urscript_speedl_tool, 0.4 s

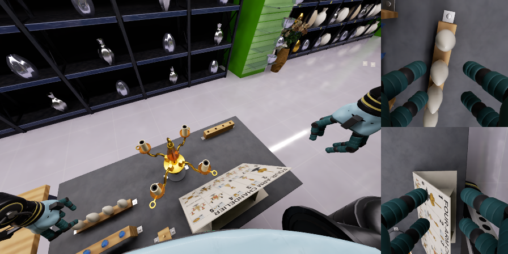R 423 335 225, 0 100 0, 44 0 -90, 33, tips 18 -25 131, 19 24 131, -19 24 131, -19 -24 131. L -450 577 45, 1 100 0, -59 0 81, 36, tips 18 26 131, 19 -26 131, -19 -26 131, -19 26 131. Base. Head -10 50. Camera 736, 0 77 64, 100 0 0

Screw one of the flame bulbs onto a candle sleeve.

speedl(in_tool([-0.001, 0.001, 0.000, 0.00, 0.00, 0.00]), a=5) # right
rq_move(179) # right
set_thumb([0.000, 0.000, 0.000]) # right
set_index([0.000, 0.000, 0.000]) # right
set_middle([0.000, 0.000, 0.000]) # right
set_ring([0.000, 0.000, 0.000]) # right
speedl(in_tool([0.039, 0.001, 0.011, 0.00, 0.00, 0.00]), a=5) # left
rq_move(172) # left
set_thumb([0.000, 0.000, 0.000]) # left
set_index([0.000, 0.000, 0.000]) # left
set_middle([0.000, 0.000, 0.000]) # left
set_ring([0.000, 0.000, 0.000]) # left
set_base([0.000, 0.000, 0.000])
set_head([0.00, 0.00])
